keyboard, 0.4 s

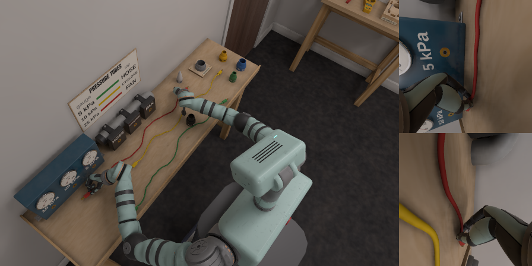R 18 1203 948, 40 71 58, -83 0 56, 0, tips 13 32 105, 13 49 105, 5 37 58. L -360 1202 384, -39 72 -57, 83 0 -56, 0, tips 10 -33 104, 14 -48 105, 5 -36 58. Base. Camera 1214, 8 86 50, 100 -9 0

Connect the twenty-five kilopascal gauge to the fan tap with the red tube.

R> r12 middle 0 0 -3 L> d1 r11 middle 0 0 -3
